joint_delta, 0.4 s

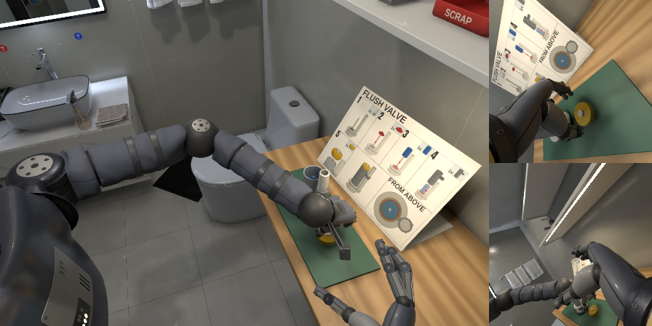R joints 59 58 -64 102 8 26 137, 551 -105 349, -13 99 -5, 89 14 43, 96, tips 15 -12 123, 21 106 124, 4 106 125, -13 107 122, -28 104 102. L joints 85 17 -104 70 48 -75 69, 680 142 73, -5 30 -95, -99 -17 0, 69, tips 15 -5 124, 24 -89 125, 6 -88 125, -10 -40 66, -21 -39 60. Torso joints 742. Camera 354 -308 819, 16 71 -68, 96 -28 -7

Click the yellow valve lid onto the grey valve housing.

L468516490505468550486500t500501501i500500500m501500500r500500500l500500500
